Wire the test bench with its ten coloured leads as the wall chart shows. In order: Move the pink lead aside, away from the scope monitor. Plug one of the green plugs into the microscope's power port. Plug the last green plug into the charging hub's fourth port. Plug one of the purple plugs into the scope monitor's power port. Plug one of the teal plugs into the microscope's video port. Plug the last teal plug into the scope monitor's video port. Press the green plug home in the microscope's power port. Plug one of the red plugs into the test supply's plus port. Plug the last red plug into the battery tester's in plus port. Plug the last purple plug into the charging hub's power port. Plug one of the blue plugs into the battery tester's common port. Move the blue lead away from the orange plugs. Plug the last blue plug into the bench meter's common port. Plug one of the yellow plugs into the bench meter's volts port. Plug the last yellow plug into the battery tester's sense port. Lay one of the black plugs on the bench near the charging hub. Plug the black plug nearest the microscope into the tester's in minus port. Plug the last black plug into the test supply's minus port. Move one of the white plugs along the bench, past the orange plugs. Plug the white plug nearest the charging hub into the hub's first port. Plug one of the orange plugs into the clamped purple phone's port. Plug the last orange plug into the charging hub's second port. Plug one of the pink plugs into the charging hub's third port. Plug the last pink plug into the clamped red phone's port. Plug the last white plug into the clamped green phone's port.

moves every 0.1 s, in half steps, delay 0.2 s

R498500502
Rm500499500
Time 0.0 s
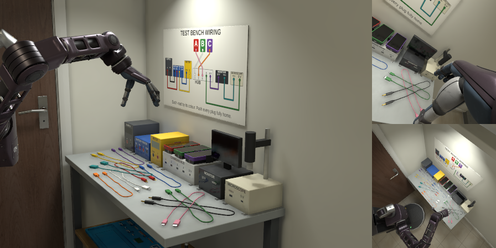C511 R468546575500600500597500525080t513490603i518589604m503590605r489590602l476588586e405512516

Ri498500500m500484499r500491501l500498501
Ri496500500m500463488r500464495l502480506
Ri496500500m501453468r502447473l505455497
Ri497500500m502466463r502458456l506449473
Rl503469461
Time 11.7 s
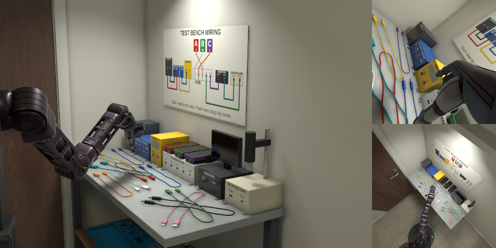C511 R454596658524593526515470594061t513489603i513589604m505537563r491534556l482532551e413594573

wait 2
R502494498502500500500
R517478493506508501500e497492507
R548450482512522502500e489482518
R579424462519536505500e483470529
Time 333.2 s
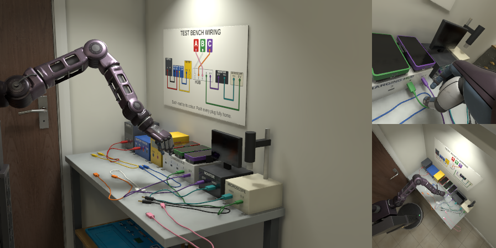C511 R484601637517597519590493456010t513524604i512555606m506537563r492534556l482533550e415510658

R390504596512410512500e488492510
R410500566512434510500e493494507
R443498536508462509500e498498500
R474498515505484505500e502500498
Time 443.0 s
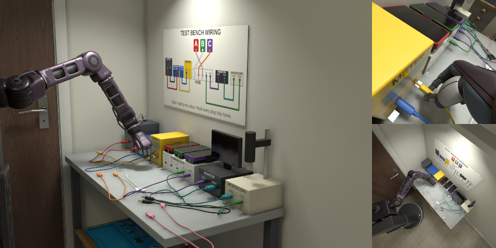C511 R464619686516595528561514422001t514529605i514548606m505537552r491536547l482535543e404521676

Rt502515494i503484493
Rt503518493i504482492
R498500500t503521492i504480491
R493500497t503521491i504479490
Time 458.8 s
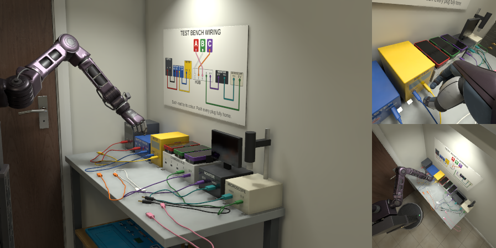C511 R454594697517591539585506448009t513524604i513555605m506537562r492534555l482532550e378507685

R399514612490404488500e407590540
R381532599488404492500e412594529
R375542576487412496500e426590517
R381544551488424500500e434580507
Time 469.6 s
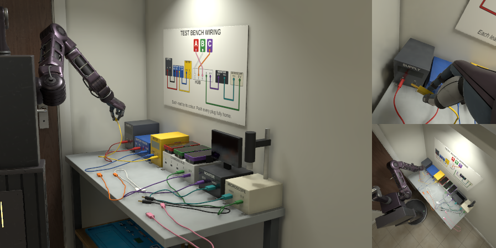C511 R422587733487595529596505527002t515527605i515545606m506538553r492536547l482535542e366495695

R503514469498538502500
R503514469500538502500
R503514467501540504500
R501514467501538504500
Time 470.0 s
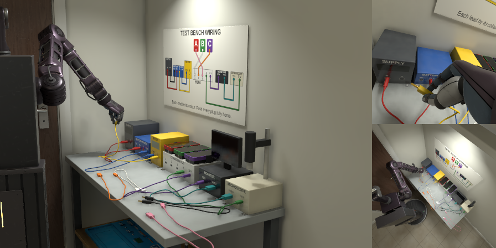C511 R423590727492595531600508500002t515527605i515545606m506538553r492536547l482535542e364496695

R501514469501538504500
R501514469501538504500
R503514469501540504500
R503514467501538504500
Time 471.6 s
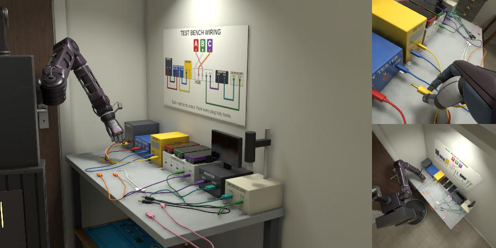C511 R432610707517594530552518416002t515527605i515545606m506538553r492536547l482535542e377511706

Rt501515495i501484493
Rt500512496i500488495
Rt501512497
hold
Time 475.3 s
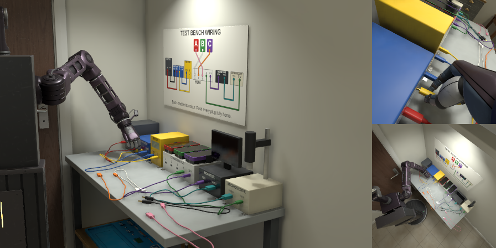C511 R448619717520594526548514414001t511528605i514545606m506538553r492536547l482535542e390522710

R507500507
Rt508522492i505476488
hold
hold
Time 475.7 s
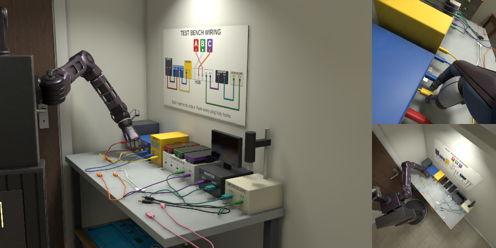C511 R449619717520595525546514412001t510528605i514545606m506538553r492536547l482535542e391522710

R502500502t509526489i506473485
R498498500500500500500t507521492i504478489
Rt502507498i501492497
Rt499499500i500501500
Rt499497500i499503500
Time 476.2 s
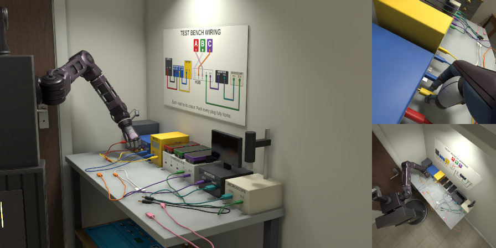C511 R449619717520595525546514412001t511528605i514545606m506538553r492536547l482535542e390522709

Rt500495500i499505500
Rt502494499i499509499m500498503r500499503l500499503
Rt502498499i499507499m500499503
Rt502501500i500504500m500499506r500498506l501498505
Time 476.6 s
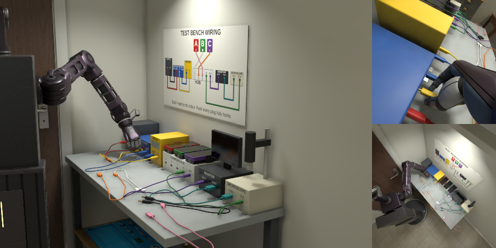C511 R449619718520595525546514412007t510523605i513549606m506538553r492536547l482535543e390522709

R497498496t501503500r500499503l500499502
R493500495500498500500i500499500l500500501
R487500494502494498500m500500502r500500502l500500501
R485500494502494498500
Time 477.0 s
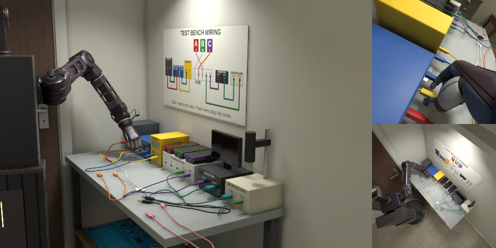C511 R449619718520595525546514412010t512523604i513555606m506536558r492534552l482533547e390522709

R485500494500496498500m500500502
R485502494500496500500r500500502l500500501
R485502494502494500500m499500502l500500501
Rl500500501
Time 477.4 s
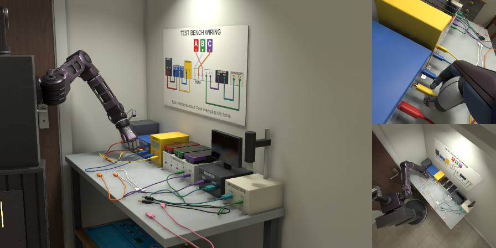C511 R446619717520594526550513414008t512524604i513554605m506536561r492534554l482533548e387522710

R495498497l501500501
hold
Rt501504500i501495500
Rl500500501
Rt500504500i500495500
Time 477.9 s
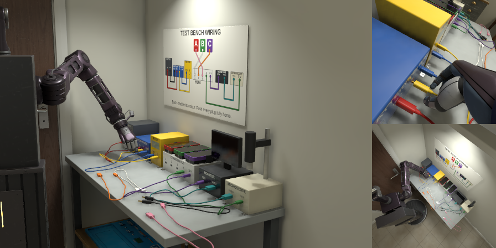C511 R444619716520594528552514416008t512524604i513554605m505536562r492534555l482533549e385521710

Rt500504500i500495500
Rt500504500i500495500
Rt500504500i501494500
Rt500504500i500500499
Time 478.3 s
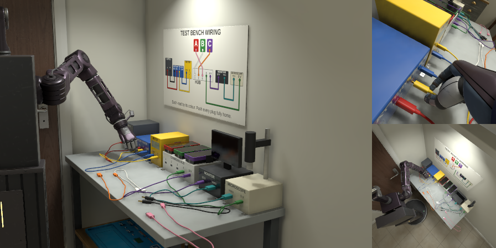C511 R444619716520594528552514416002t513528604i513550606m505536562r492534555l482533550e385521710

Rt500504500
Rt500505500i500501499
Rt500505500
Rt500506500
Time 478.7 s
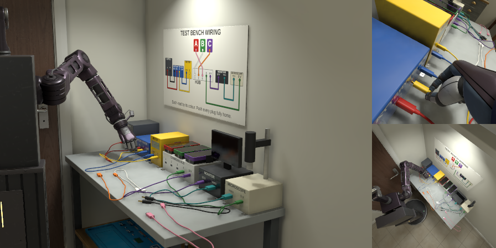C511 R444619716520594528552514416000t513533605i513548606m505536562r492534555l482533550e385521710

Rt500506499
Rt502510496i502490497m500500499r500500499l500500499
Rt502516494i503484495m501500497r500500497l500500498
Rl501500498
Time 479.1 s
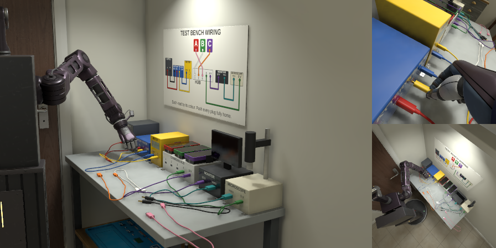C511 R444619716520594528552514416000t512536605i513549606m505536562r492534555l482533550e385521710

R502498502500502500500t501517494i502484494m500500497l501500498
R505498505500504500500t502519492i502482492m500500497r500500498l501500498
R507498505500508500500t503521490i503480490r500500498
R509498505500510500500t505524489i505477489m500500497r500500498l500500498
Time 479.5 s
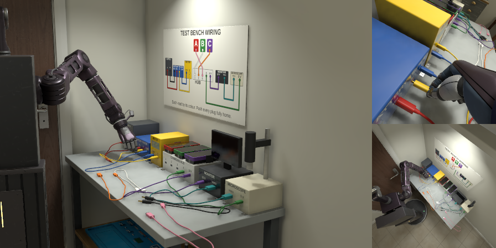C511 R444619716520594528552514416000t512538605i515546606m506536560r492534553l482533548e385521710

R510500509500510500500t505526488i505475487r500500498l500500498
R510500511502508498500t506527486i505474486m500500497r500500498
R512500512502508498500t506528486r500500498l500500498
Rm500500498r500501498l500501498
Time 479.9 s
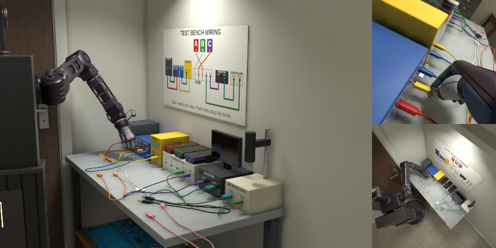C511 R445619717521595525545514412000t510539604i514545605m505537557r492534550l482533546e387522710

Rm500500498
R512500508
Rm500500498r499501499l500501499
hold
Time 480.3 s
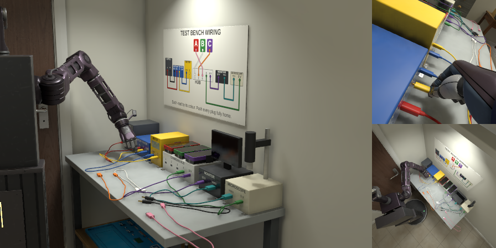C511 R445619717522594524542513410000t510540604i514545606m505538555r492534548l482534544e388523710

R512502508m500500498r500501499
Rr500501500
hold
hold
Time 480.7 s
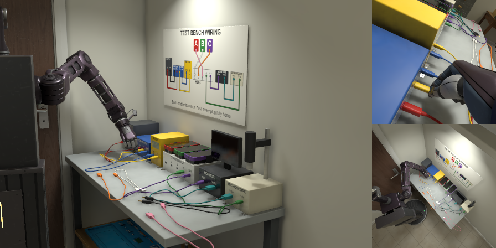C511 R445619718522594525542514410000t510540604i514545606m505539554r491535547l482535543e388523710

R507500505
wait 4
R505502505
hold
hold
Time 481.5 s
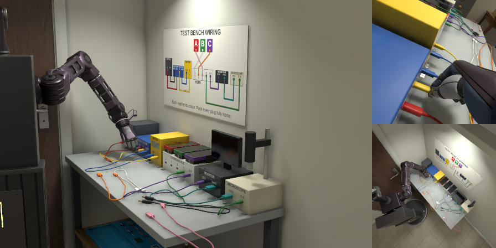C511 R446619718522594525542514410000t510540604i514545606m505539554r492536547l482535543e388523710

R502500502
R500498500t506527487
R498498500t505518492i504482491m500499500r500500501l500500501
Rt504499498i501497497m500499503r500499503l500499503
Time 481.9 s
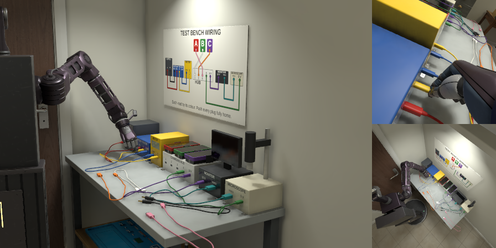C511 R446619718522594525542514410000t510540604i514545606m505539554r492536547l482535543e388523710

Rt503486500i499508499m500499505r500499505l501498506
Rt503484500i499510500m500499504r500499504l500499504
R500498498t502486500i499511501
Rt500494500i499509501m500500502r500500502l500500501
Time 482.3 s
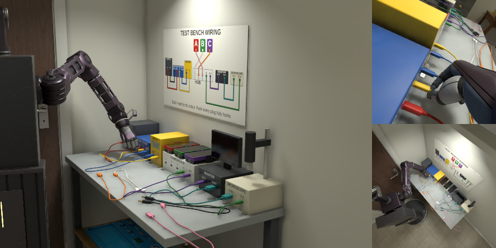C511 R445619718522594525542514410000t511536604i514546604m505538557r492535550l482534546e387522710

Ri499509501l500500501
Ri499509502m500500502r500500502l500500501
Ri499503501l500500501
Ri500497500m500500501
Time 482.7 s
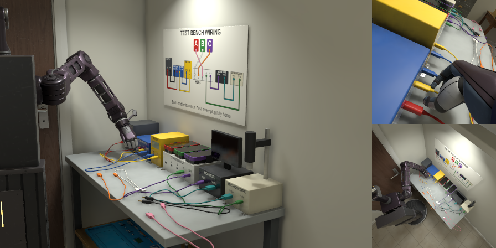C511 R446619718523594525542514410011t513523604i513557605m505537560r492535554l482533548e387522710

Rm500500501r500499501l501500501
R498496498i500496499
R495486497i500498500
R493476495
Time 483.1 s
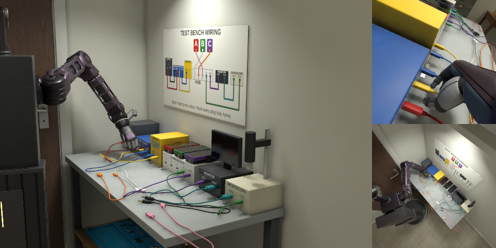C511 R446619718523594525542514410011t513523604i513556605m505537561r492534555l482533550e387522710

R486466490500498500500
R477458484500494500500
R466450477500488500500
R457444473500484500500
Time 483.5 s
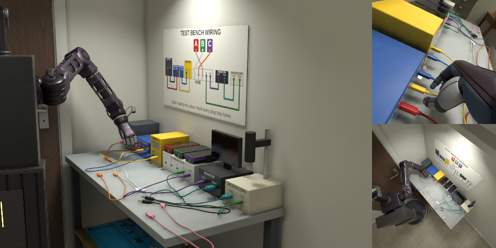C511 R444614717522594525543514411010t512523604i513555605m505537562r492534555l482533550e386518709

R452444470500482500500
R455448471500484498500
R472468480498490498500
R489488494498496500500
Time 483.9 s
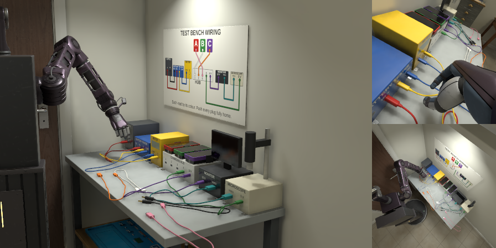C511 R435603712519594528553514417010t512523604i513555605m505537562r492534555l482533550e377507704

hold
R500500500
hold
B498500500
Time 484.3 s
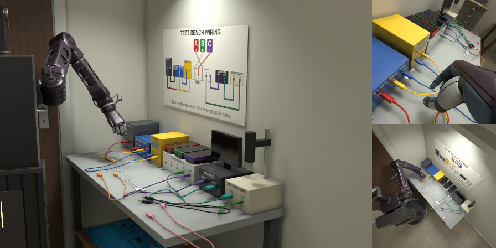C511 R433600710518594528556513418010t512523604i513555605m505537562r492534555l482533550e373503702

B492501500
B482503500
B472504500
B464505500
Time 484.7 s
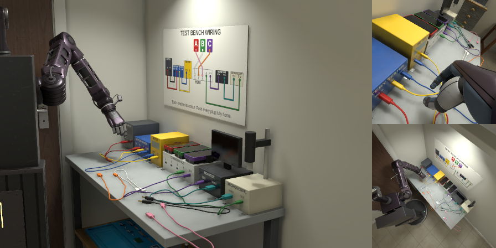C511 R433601709518594528556513418010t512523604i513555605m505537562r492534555l482533550e373503700

B456506500
B448507500
B442507500
B438508500
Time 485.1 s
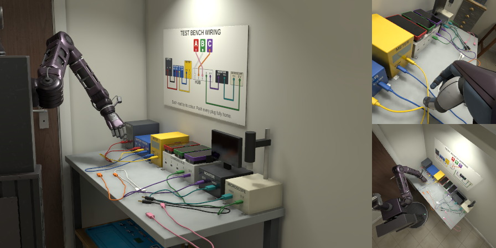C511 R435600694518594528556513418010t512523604i513555605m505537562r492534555l482533550e375503686

B433509499
B432509499
B431509500
B430510500
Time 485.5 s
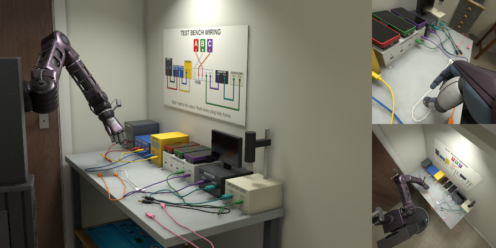C511 R439600664518594528556513418010t512523604i513555605m505537562r492534555l482533550e379503659

B432510500
B434509500
B439508500
B444507500
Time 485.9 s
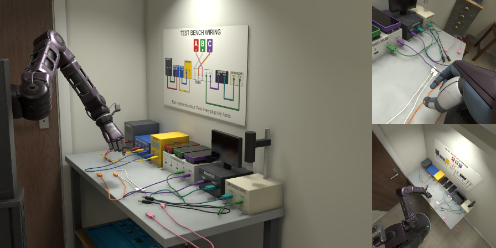C511 R443600634518594528556513418010t512523604i513555605m505537562r492534555l482533550e383503630

B451506500
B458505500
B467505500
B475504500
